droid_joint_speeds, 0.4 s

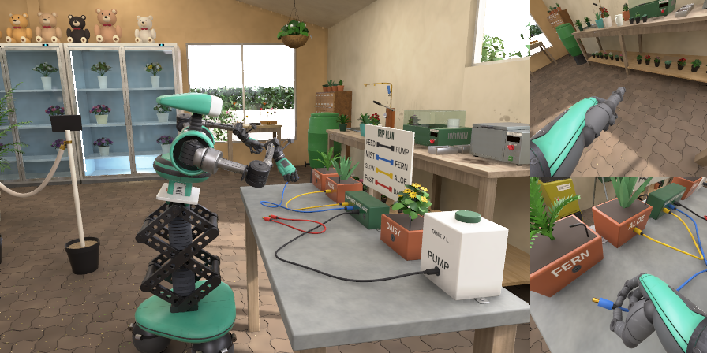R joints 81 15 -68 97 40 -109 142, 559 20 897, 27 42 -87, 40 -87 -29, 0, tips 18 36 107, 20 53 109, 6 45 62, -10 43 56, -22 42 51. L joints 61 119 -50 131 70 -55 95, 437 456 968, 31 -21 -93, -56 -83 0, 0, tips 65 -96 80, 22 -56 84, 5 -57 88, -12 -53 84, -29 -50 73. Torso joints 183. Base. Camera 167 -1824 1324, 13 97 -21, 99 -14 -2

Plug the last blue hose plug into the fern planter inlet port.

[0.09, -0.18, -0.01, -0.44, 0.16, 0.02, 0.58, 1.00, 0.001, 0.002, -0.004, 0.000, -0.003, -0.004, 0.000, 0.000, 0.000, 0.000, 0.000, 0.000, 0.000, 0.000, 0.000, 0.00, 0.00, 0.00, 0.00, 0.01, 0.00, 0.00, 1.00, 0.000, 0.000, 0.000, 0.000, 0.000, 0.000, 0.000, 0.000, 0.000, 0.000, 0.000, 0.000, 0.000, 0.000, 0.000, -0.001, 0.000, 0.000, 0.000]
